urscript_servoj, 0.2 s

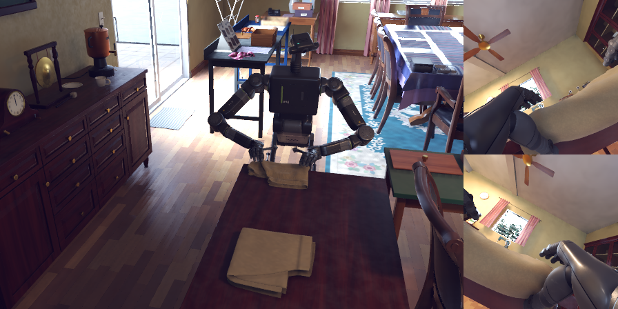R joints 47 42 -76 105 -61 -57 115, 587 -125 6, 87 18 -46, 47 -1 88, 88, tips 15 -3 125, 21 97 126, 4 101 125, -12 98 122, -28 99 105. L joints 49 36 -76 102 -61 -55 114, 593 81 5, 86 -24 -46, -47 1 -88, 90, tips 15 5 125, 21 -98 126, 4 -100 126, -13 -98 121, -28 -99 105. Torso joints 183. Base. Camera 2550 91 1026, -88 -16 -44, -18 98 0
servoj([0.8288, 0.7302, -1.3182, 1.8265, -1.0675, -1.0020, 2.0118]) # right
rq_move(23) # right
set_thumb([0.015, -0.003, 0.125]) # right
set_index([0.021, 0.097, 0.126]) # right
set_middle([0.004, 0.101, 0.125]) # right
set_ring([-0.012, 0.098, 0.122]) # right
set_little([-0.028, 0.099, 0.105]) # right
servoj([0.8475, 0.6344, -1.3251, 1.7747, -1.0709, -0.9664, 1.9942]) # left
rq_move(17) # left
set_thumb([0.015, 0.005, 0.125]) # left
set_index([0.021, -0.098, 0.126]) # left
set_middle([0.004, -0.100, 0.126]) # left
set_ring([-0.013, -0.098, 0.121]) # left
set_little([-0.028, -0.099, 0.105]) # left
set_torso([0.183])
set_base([0.000, 0.000, 0.0000])

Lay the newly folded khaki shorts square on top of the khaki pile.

servoj([0.8278, 0.7442, -1.3120, 1.8670, -1.0476, -1.0115, 1.9814]) # right
rq_move(64) # right
set_thumb([0.015, 0.013, 0.127]) # right
set_index([0.020, 0.090, 0.127]) # right
set_middle([0.004, 0.096, 0.125]) # right
set_ring([-0.012, 0.096, 0.122]) # right
set_little([-0.028, 0.096, 0.107]) # right
servoj([0.8470, 0.6486, -1.3179, 1.8177, -1.0489, -0.9759, 1.9616]) # left
rq_move(58) # left
set_thumb([0.015, -0.011, 0.127]) # left
set_index([0.021, -0.090, 0.127]) # left
set_middle([0.004, -0.097, 0.126]) # left
set_ring([-0.013, -0.097, 0.121]) # left
set_little([-0.028, -0.097, 0.106]) # left
set_base([0.000, 0.000, -0.0001])
